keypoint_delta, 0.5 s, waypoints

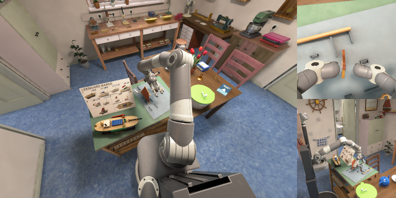R 75 759 697, 42 90 4, 24 -7 -97, 20, tips 0 -23 158, 30 124 157, 0 21 160, -30 121 160. Camera 869, 0 82 58, 100 0 0

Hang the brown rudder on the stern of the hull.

R501546501502500495500501504t500500500i500499500m500500500r500504496
